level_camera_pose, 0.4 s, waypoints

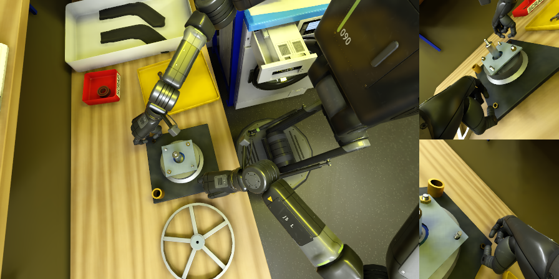R -256 667 222, -7 100 -4, -88 -8 -47, 9, tips 17 30 106, 18 64 108, 7 43 74, -10 40 66, -22 39 60. L -24 668 67, -8 100 -1, 99 8 8, 9, tips 17 -30 106, 18 -64 107, 7 -43 74, -10 -40 66, -22 -39 59. Base. Camera 710, -5 95 31, 100 6 0
R436667306493600496412492453009t500500500i500500500m500500500r500500500l500500500 L494667267492600499599508508009t500500500i500500500m500500500r500500500l500500500 B500500500

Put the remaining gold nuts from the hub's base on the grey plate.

R436675306493600497410492457009r500500499 L494675267492600500600508504009
